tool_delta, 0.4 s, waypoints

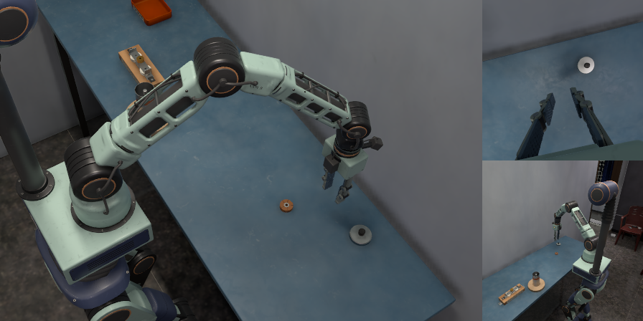R 282 1348 870, -1 100 0, 56 0 -83, 40. Base. Camera 1492, 2 82 58, 100 -3 0

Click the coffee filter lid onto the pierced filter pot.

R538593563500500501500
